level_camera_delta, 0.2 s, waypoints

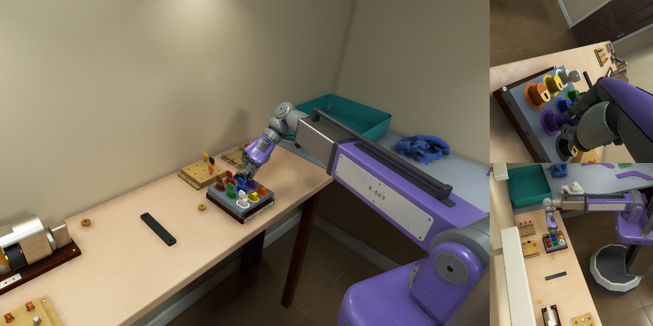R 66 601 871, -31 94 14, -49 -3 -87, 1, tips 14 41 122, 23 58 122, 5 55 123, -8 28 65, -17 31 57. Base. Camera 684, 4 54 84, 100 -8 0

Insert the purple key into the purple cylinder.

R500501500500500500501t500500500i500501500m500501500r499500500l500500499 B500500500
